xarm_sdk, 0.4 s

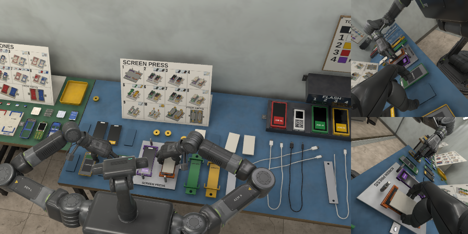R 402 -50 33, 7 3 -100, 0 100 3, 47, tips 15 15 125, 23 77 126, 6 77 125, -10 42 58, -22 41 52. L 346 221 61, 0 -2 -100, 0 100 -2, 61, tips 15 -9 125, 23 -84 125, 6 -85 126, -10 -40 66, -21 -39 59. Base. Camera -438 -334 1635, 55 15 -82, 19 -98 -6
right.set_servo_cartesian([402.5, -49.9, 33.1, 178.1, 4.1, -179.9])
right.set_gripper_position(414)
right.move_thumb(15.2, 15.2, 124.5)
right.move_index(23.5, 77.0, 125.6)
right.move_middle(6.1, 77.0, 125.3)
right.move_ring(-10.4, 42.5, 57.7)
right.move_little(-21.8, 40.9, 52.4)
left.set_servo_cartesian([345.8, 221.5, 61.4, -178.8, 0.3, -179.7])
left.set_gripper_position(538)
left.move_thumb(14.6, -8.8, 124.6)
left.move_index(23.4, -84.1, 125.0)
left.move_middle(6.2, -84.9, 125.6)
left.move_ring(-9.5, -40.1, 65.6)
left.move_little(-21.1, -39.0, 59.5)
base.move(0.0, 0.0, 0.0)

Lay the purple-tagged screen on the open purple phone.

right.set_servo_cartesian([402.7, -49.9, 44.4, 178.2, 4.1, -180.1])
right.set_gripper_position(470)
right.move_thumb(15.6, 11.8, 124.5)
right.move_index(23.5, 80.5, 125.6)
right.move_middle(6.1, 80.7, 125.2)
right.move_ring(-10.6, 42.7, 57.5)
right.move_little(-21.3, 40.9, 52.7)
left.set_servo_cartesian([345.9, 221.5, 61.4, -178.8, 0.2, -179.7])
left.set_gripper_position(536)
left.move_thumb(14.6, -9.1, 124.6)
left.move_index(23.4, -83.5, 125.0)
left.move_middle(6.2, -85.5, 125.6)
left.move_ring(-9.5, -40.0, 65.5)
left.move_little(-20.8, -39.0, 59.1)
